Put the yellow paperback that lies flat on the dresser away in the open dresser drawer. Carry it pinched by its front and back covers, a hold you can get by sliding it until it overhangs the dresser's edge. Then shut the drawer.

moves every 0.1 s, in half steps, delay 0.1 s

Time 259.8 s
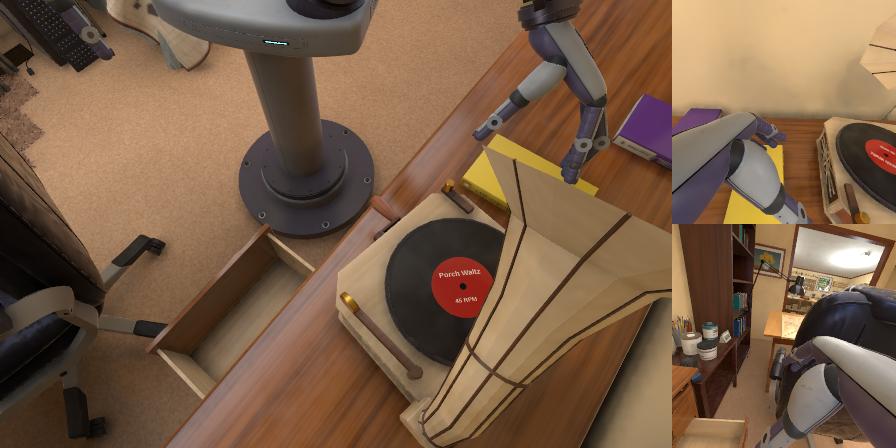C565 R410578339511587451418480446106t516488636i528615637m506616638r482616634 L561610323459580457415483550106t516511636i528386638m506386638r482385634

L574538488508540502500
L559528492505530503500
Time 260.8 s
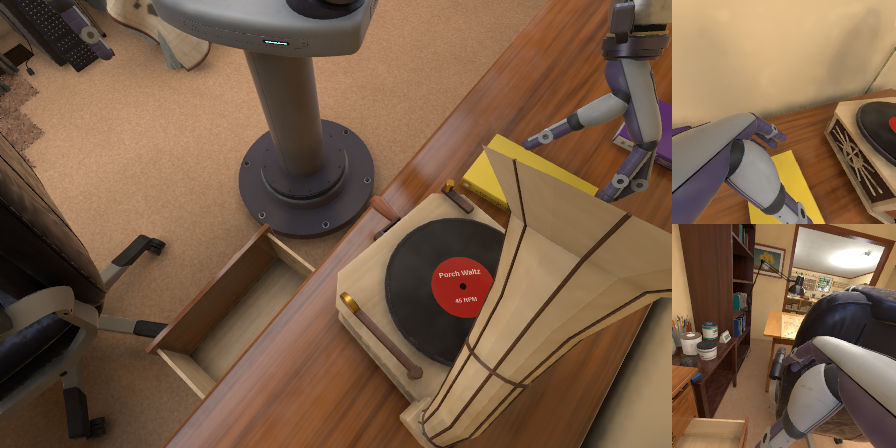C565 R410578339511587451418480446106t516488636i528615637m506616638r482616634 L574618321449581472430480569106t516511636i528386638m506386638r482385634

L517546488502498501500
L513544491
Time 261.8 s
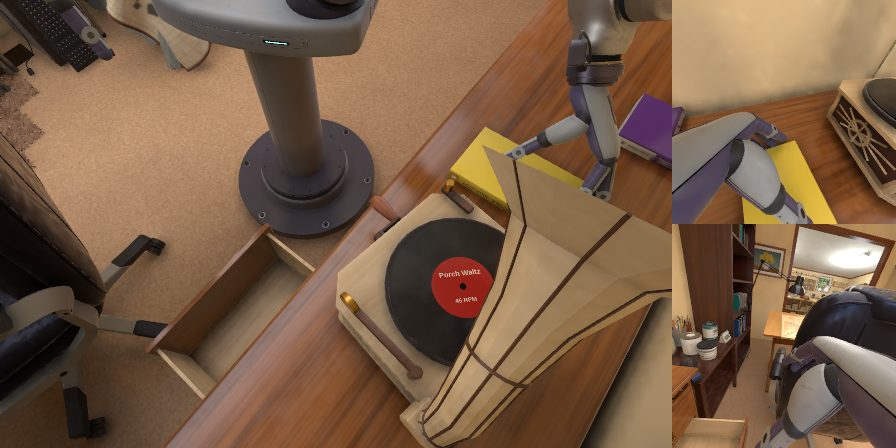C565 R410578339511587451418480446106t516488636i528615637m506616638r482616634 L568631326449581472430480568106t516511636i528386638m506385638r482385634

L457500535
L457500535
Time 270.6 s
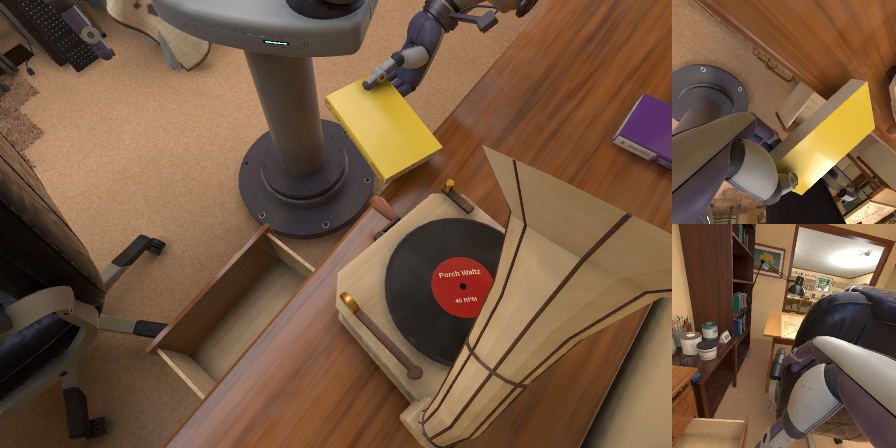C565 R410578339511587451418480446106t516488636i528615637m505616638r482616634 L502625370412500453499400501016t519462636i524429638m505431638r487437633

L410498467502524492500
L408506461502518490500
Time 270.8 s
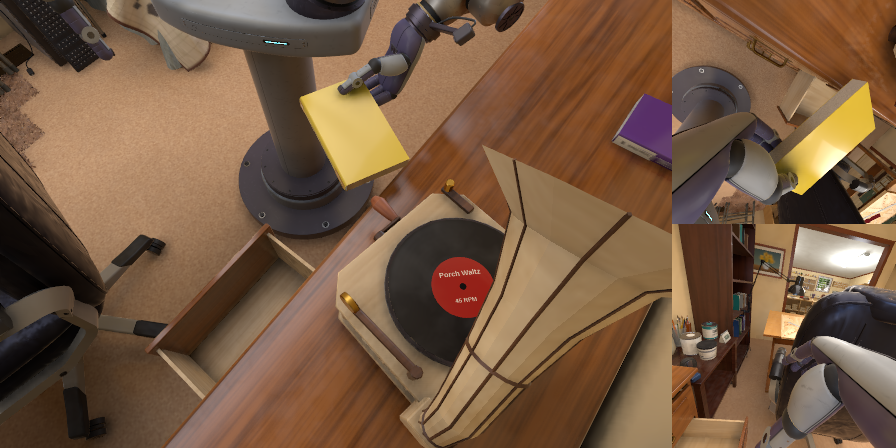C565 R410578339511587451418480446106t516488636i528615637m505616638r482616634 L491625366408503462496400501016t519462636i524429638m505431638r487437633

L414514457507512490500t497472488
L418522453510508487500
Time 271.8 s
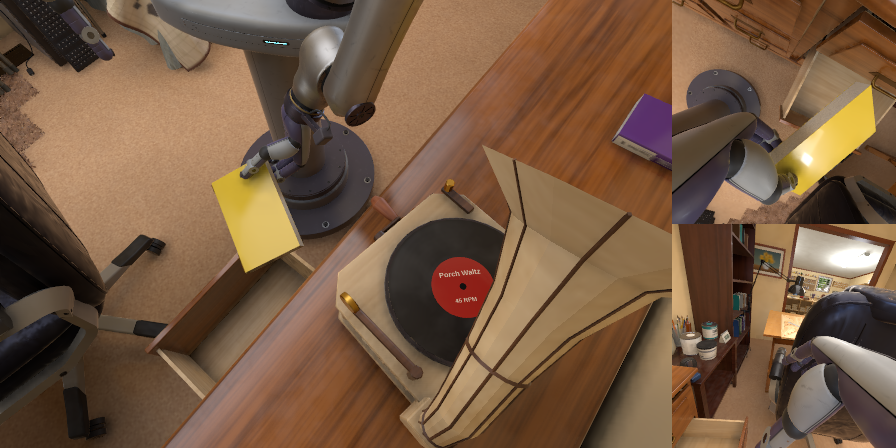C565 R410578339511587451418480446106t516488636i528615637m506616638r482616634 L450649340414537464469408477016t518462636i524429638m506431638r487437633

L459544461509488485500
L471530473505492489500
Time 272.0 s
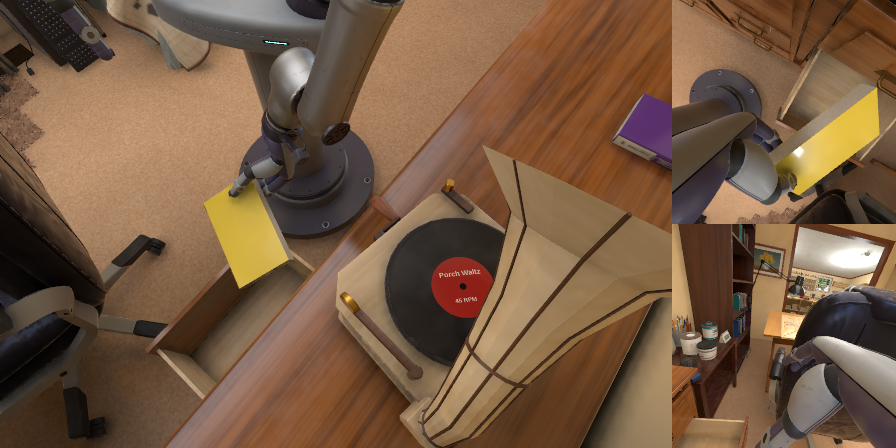C565 R409578339511587451418480446106t516488636i528615637m505616638r482616634 L445654336418544463465411472016t517462636i524430638m505430638r487437633

L479524475502492490500
L478524472502492492500
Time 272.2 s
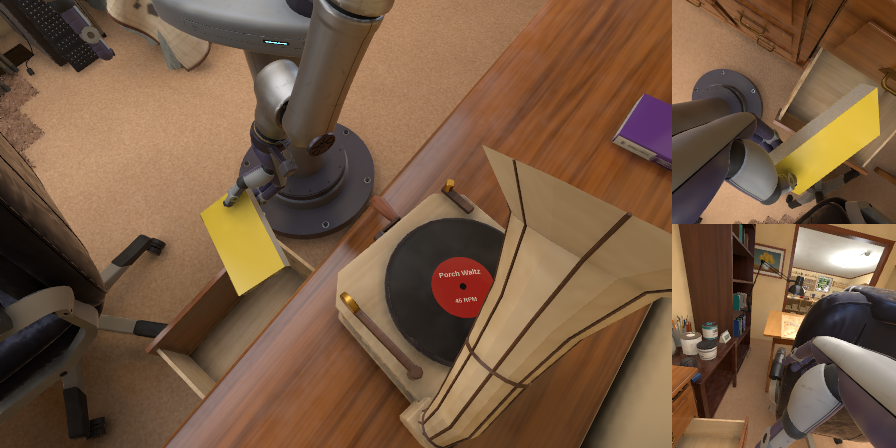C565 R410578339511587451418480446106t516488636i528615637m505616638r482616634 L442658333421548462462413469016t517462636i524430638m505430638r487437633

L473530468501490489500
L463546456503484484500
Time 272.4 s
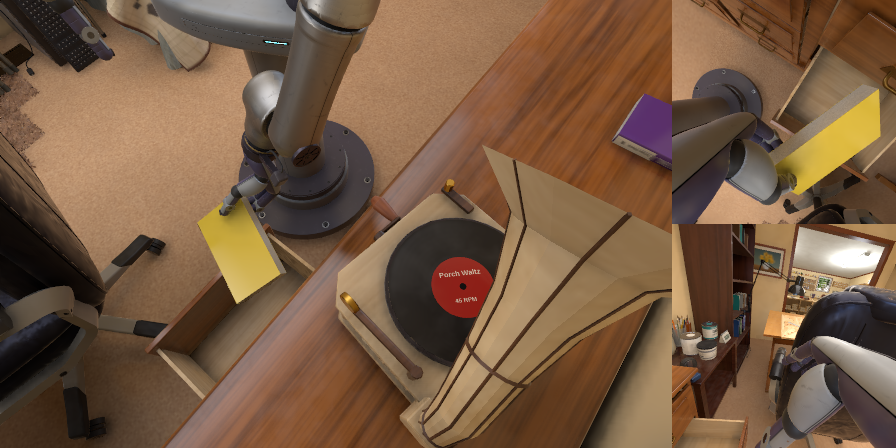C565 R410578339511587451418480446106t516488636i528615637m505616638r482616634 L440661330424551460460414467016t517462636i524430638m505430638r487437633

L453560445506480478500
L453564440507480477500
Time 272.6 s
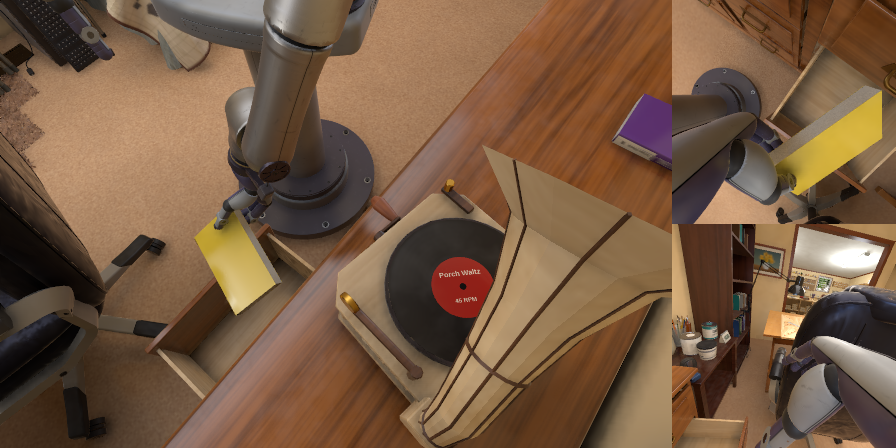C565 R410578339511587451418480446106t516488636i528615637m505616638r482616634 L435668324431557456457418462016t516462636i524430638m505430638r487437633

L457564440504480478500
L463564437501478478500
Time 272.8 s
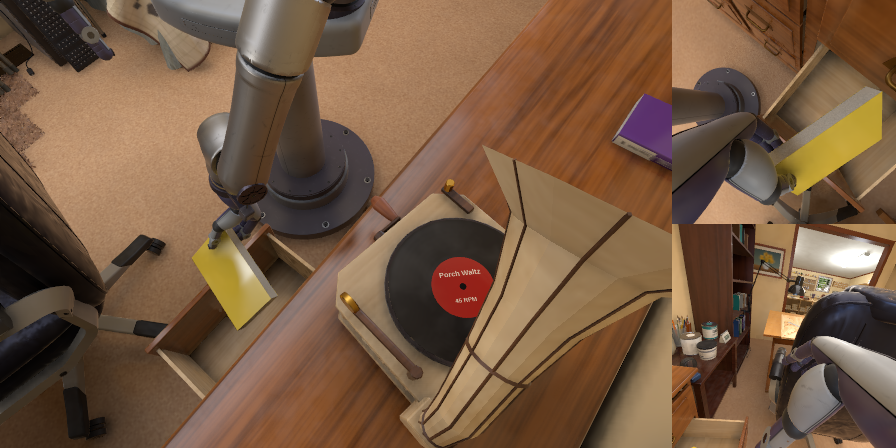C565 R410578339511587451418480446106t516488636i528615637m506616638r482616634 L430676317440564452453423457016t516462636i524430638m505430638r487437633

L472558438501480478500
L481546447501482483500
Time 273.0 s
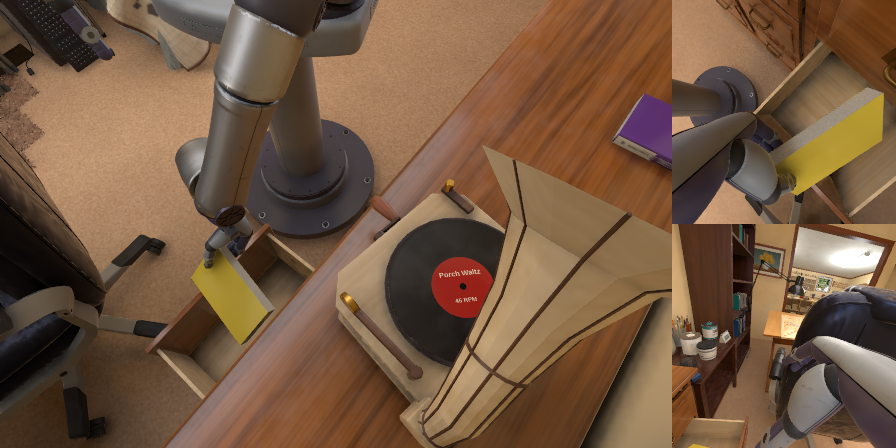C565 R410578339511587451418480446106t516488636i528615637m505616638r482616634 L427683310449569449450428452016t516462636i524430638m505430638r487437633

L490530464501488489500
L496514480
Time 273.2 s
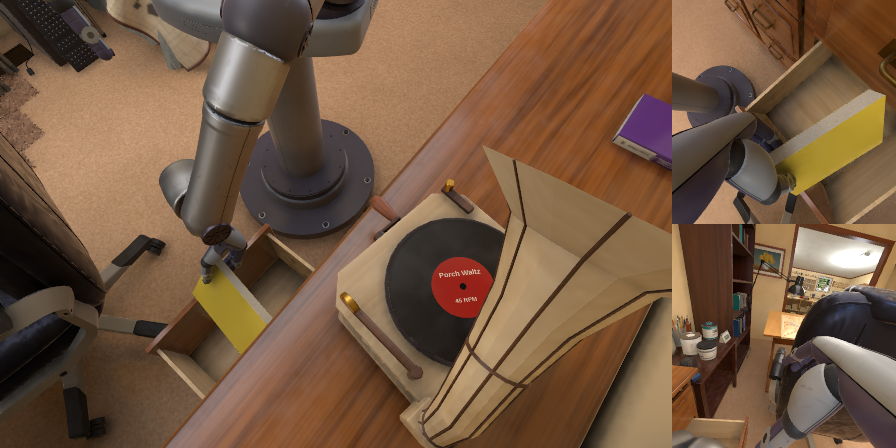C565 R410578339511587451418480446106t516488636i528615637m505616638r482616634 L426687306454572447450430449016t516462636i524430638m505430638r487437633

hold
hold
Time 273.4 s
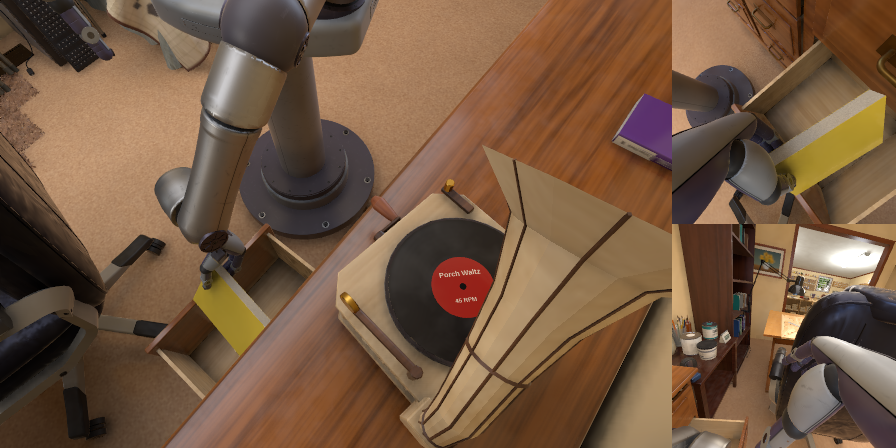C565 R410578339511587451418480446106t516488636i528615637m506616638r482616634 L426687306455572447450431449016t515462636i524430638m505430638r487437633

hold
L502508496498498499500
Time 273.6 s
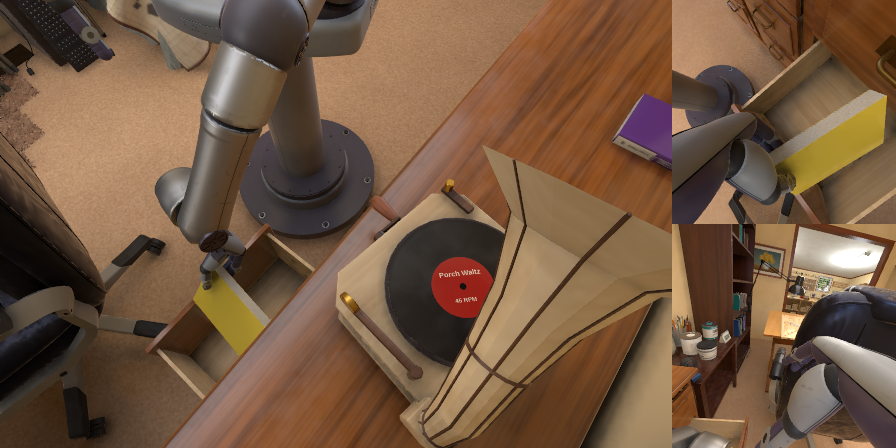C565 R410578339511587451418480446106t516488636i528615637m505616638r482616634 L426687305455572447450430449016t515462636i524430638m506430638r487437633

L502520492496496498500t500472489i498522492m500513495
L503534488496494498500
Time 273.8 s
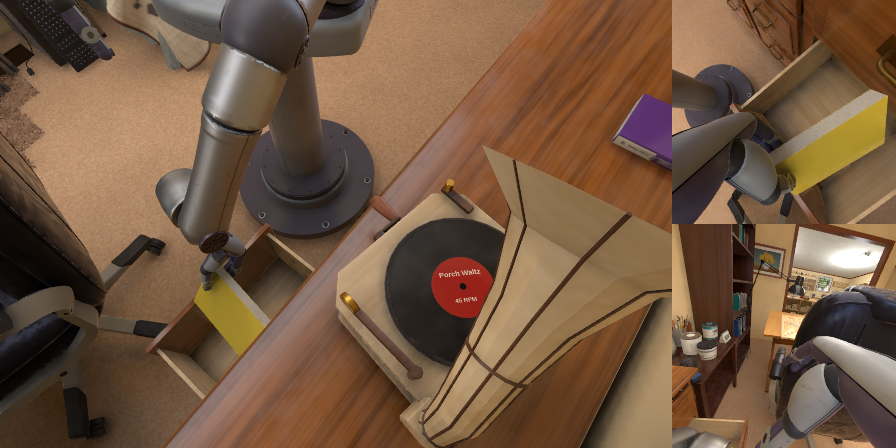C565 R410578339511587451418480446106t516488636i528615637m505616638r482616634 L427689305456571446450430449016t515463636i524431638m505430638r487437633

L506544487498494499500
L511554485498496499500t501471488
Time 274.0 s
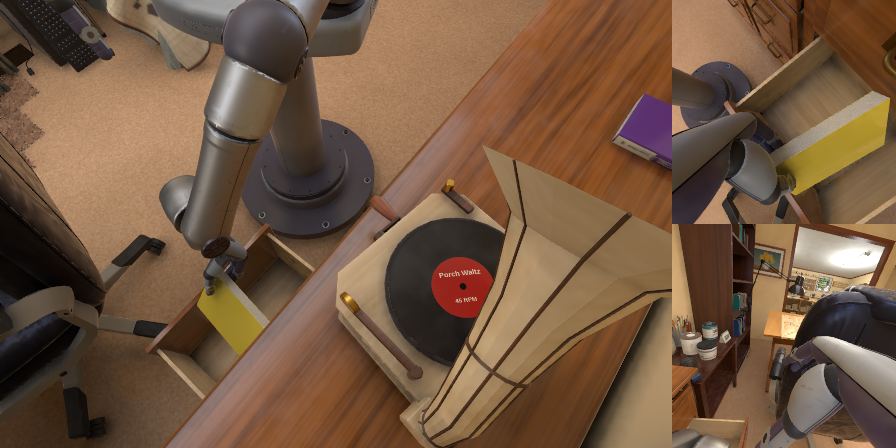C565 R410578339511587451418480446106t516488636i528615637m506616638r482616634 L427694303457571444451430448016t515463636i524431638m506431638r487437633

L517562483
L519566483
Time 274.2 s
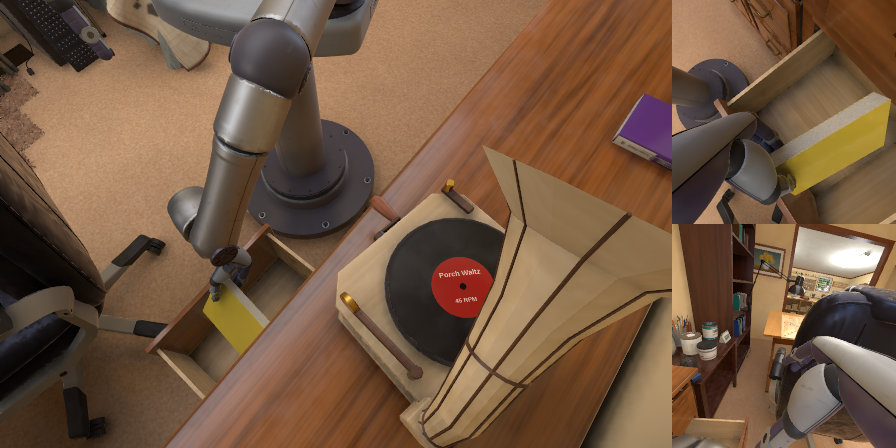C565 R410578339511587451418480446106t516488636i528615637m505616638r482616634 L429701301458571444451430448016t515463636i524431638m506431638r487437633

L521570483
L517578488
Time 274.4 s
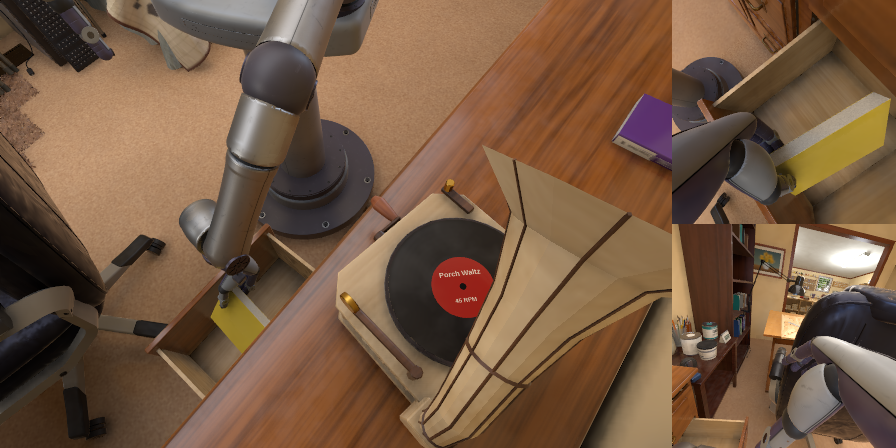C565 R410578339511587451418480446106t516488636i528615637m505616638r482616634 L431709299458571444451430448016t515463636i524431638m505431638r487437633

L513584491
L510584493
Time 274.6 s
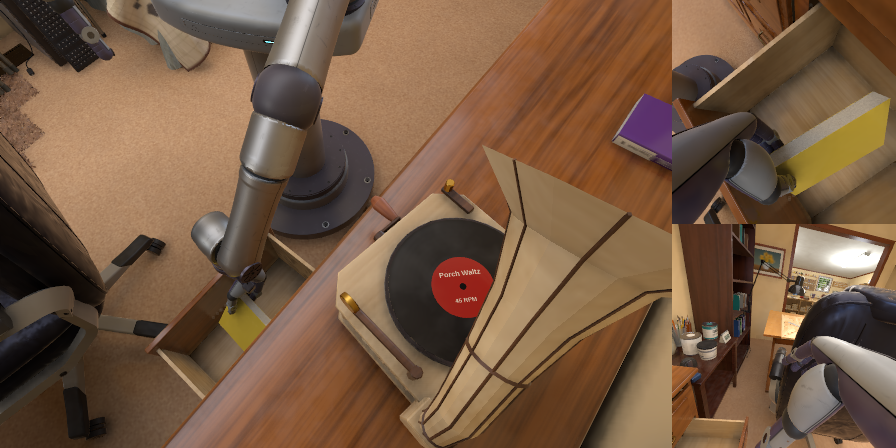C565 R410578339511587451418480446106t516488636i528615637m506616638r482616634 L432718298458571444452430448016t515463636i524431638m505431638r487437633

L506582496498498499500t502470487i498520492
L504566497
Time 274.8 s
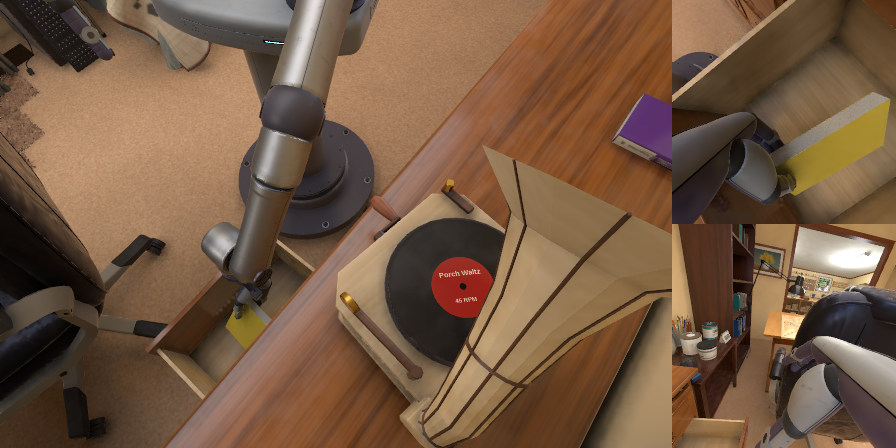C565 R410578339511587451418480446106t516488636i528615637m505616638r482616634 L433728298458571444452430447016t515463636i524431638m505431638r487437633

L504548495
L504534495
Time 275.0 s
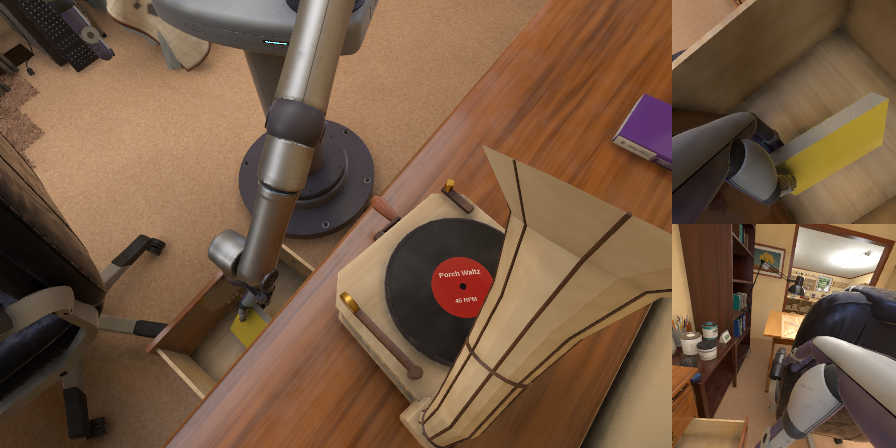C565 R410578339511587451418480446106t516488636i528615637m505616638r482616634 L434733297458571444452430447016t515463636i524431638m505431638r487437633

L505528498500500500500t501477491i499516494m500509496
L507522503t500492498i500505499m500503499
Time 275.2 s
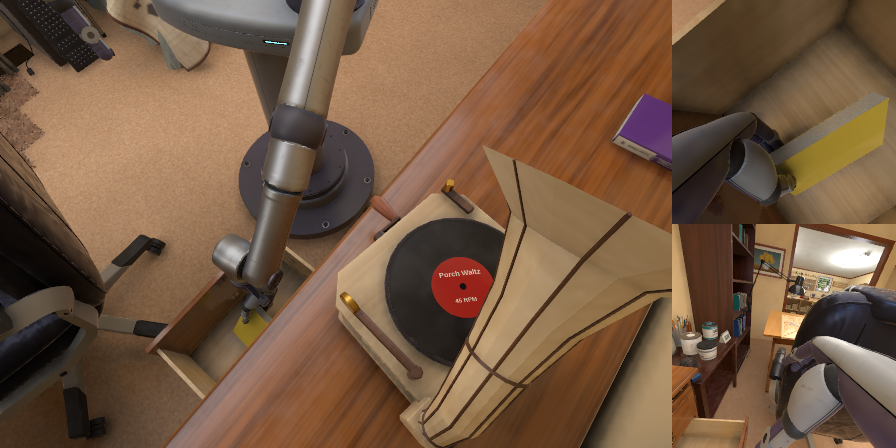C565 R410578339511587451418480446106t516488636i528615637m505616638r482616634 L434736297458571444452430447016t515463636i524431638m506431638r487437633

L509518509t500501500i500499500m500499500r500499500
L512518512t500501500i500499500m500499500r500498500
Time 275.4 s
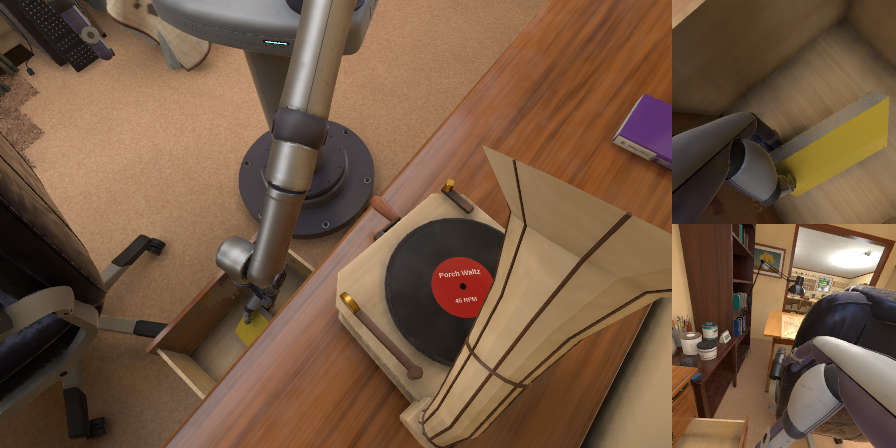C565 R410578339511587451418480446106t516488636i528615637m505616638r482616634 L435738298458571444452430447018t515464636i524430639m506429638r487436633

L513518515m500501500r500499500
L513514515m500500499r500499500
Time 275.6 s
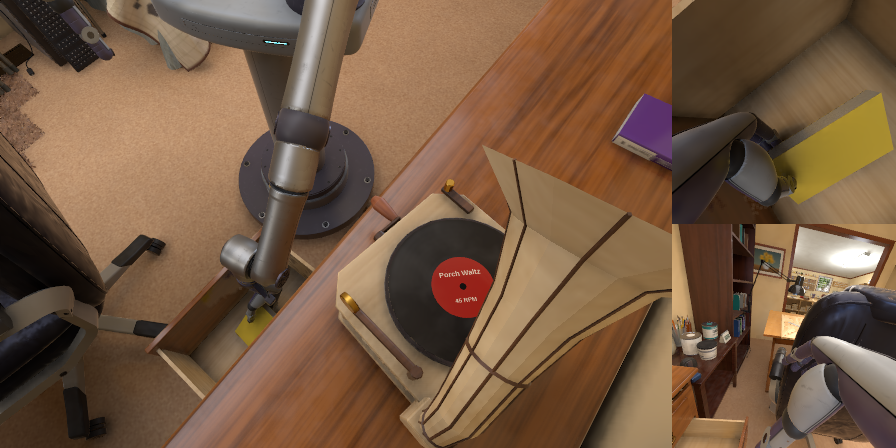C565 R410578339511587451418480446106t516488636i528615637m506616638r482616634 L437741299458571444452430447021t515465637i524428639m506428639r487435633

L515512516t500502500i500499499m500498499r500497500
L516508518t501510500i501493499m500492499r499487500
